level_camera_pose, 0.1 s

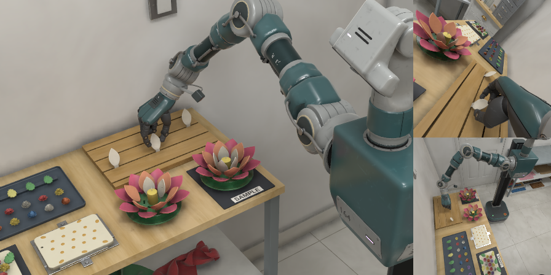R -191 986 1418, -7 100 5, -84 -3 -54, 14, tips 15 27 124, 16 69 125, 6 44 70, -10 40 63, -21 39 57. Base. Camera 1035, -3 57 82, 100 5 0
R452746605493600505416497446014t500500500i500500500m500500500r500500500l500500500 B500500500

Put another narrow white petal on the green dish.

R453745604492599507416497446000t501506499i501494499m500500497r500500497l500500499
